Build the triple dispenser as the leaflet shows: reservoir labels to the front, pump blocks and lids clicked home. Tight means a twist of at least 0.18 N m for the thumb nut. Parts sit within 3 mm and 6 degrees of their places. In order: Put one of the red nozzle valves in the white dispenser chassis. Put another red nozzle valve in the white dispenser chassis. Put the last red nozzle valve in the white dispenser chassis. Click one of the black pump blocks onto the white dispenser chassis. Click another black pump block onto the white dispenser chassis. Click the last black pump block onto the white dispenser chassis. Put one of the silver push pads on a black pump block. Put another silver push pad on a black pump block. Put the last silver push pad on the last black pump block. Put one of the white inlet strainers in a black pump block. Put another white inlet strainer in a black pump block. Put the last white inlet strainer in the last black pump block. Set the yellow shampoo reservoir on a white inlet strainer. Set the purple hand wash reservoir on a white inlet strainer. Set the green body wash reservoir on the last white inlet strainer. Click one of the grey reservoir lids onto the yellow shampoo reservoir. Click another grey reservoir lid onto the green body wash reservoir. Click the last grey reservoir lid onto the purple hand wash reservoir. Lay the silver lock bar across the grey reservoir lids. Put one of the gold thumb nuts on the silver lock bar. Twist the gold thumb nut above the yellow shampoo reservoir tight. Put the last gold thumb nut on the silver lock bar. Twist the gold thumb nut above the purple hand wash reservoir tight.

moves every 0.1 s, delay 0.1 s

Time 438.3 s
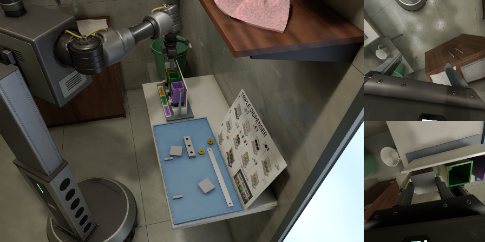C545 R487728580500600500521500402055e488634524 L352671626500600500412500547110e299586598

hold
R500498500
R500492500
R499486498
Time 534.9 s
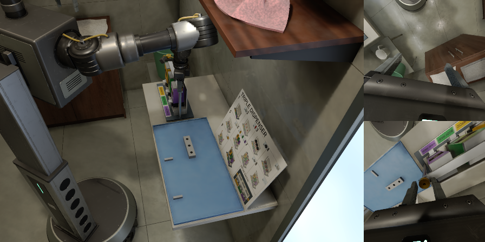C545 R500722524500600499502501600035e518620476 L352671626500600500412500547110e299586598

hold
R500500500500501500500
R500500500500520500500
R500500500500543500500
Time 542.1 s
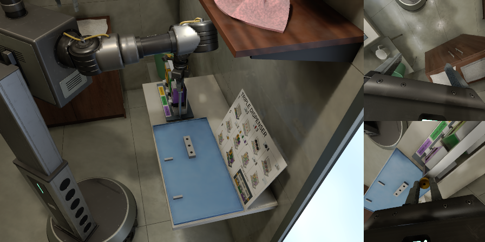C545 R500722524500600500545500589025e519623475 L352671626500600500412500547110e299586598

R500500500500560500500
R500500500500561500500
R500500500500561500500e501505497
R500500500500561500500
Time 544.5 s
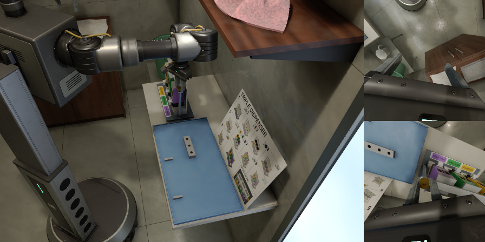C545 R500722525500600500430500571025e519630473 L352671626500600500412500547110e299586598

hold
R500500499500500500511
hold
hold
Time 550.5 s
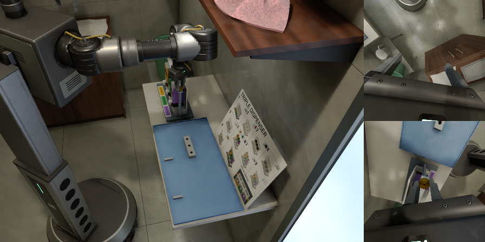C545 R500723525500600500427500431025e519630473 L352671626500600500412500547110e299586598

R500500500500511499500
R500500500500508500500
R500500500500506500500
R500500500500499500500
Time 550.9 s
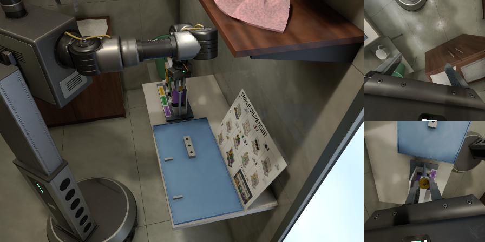C545 R500723525500600500419500441025e519629473 L352671626500600500412500547110e299586598

hold
hold
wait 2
R500500500500499500510
R500499500500499500508
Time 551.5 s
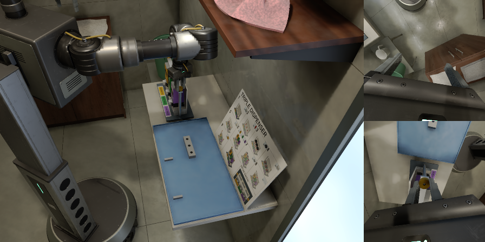C545 R500723525500600500419500441025e519629473 L352671626500600500412500547110e299586598

R500493500
R500485499
R499477497e501481495
R497473492500500500507e501476492
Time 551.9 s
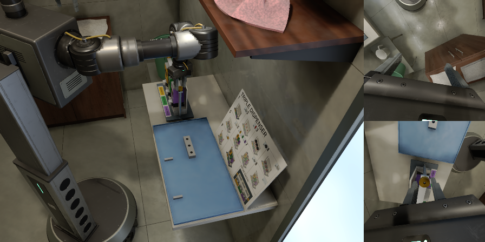C545 R500721525500600500420500441033e519628472 L353671626500600500412500547110e299586598

R491477479e501477485
R486483465499500500513e503482475
R483488456e505490466
R483489454e504496464
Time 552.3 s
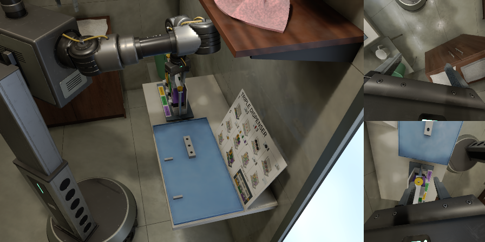C545 R497711517501600500420501441050e520619466 L352671626500600500412500547110e299587598

R485492459e503500468
R488495468e502501475
R492501481e501502486
R496506491
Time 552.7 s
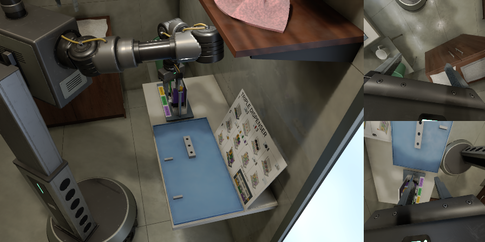C545 R490707500501600500420501441050e521618453 L353670625500600500412500547110e299586598

R498505498
hold
R500500500
hold
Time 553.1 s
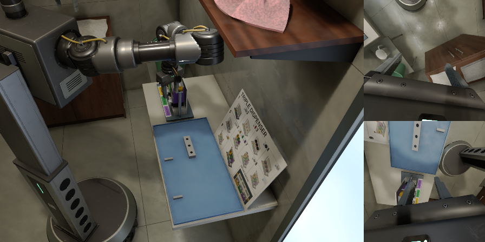C545 R489709498501600499420500441050e521619452 L352671626500600500412500547110e299587598

hold
R500500500
hold
hold
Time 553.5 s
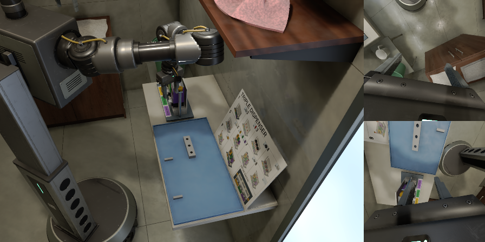C545 R489709498500600499420500441050e521619452 L352671626500600500412500547110e299587598

hold
hold
hold
hold
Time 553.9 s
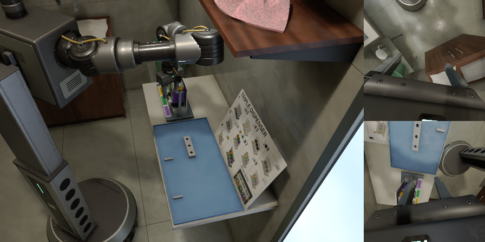C545 R489709498500600499420500441050e521619452 L352671626500600500412500547110e299587598

hold
hold
hold
hold
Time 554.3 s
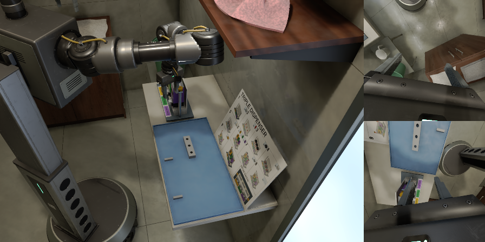C545 R489709498500600499420500441050e521619452 L352671626500600500412500547110e299587598

done
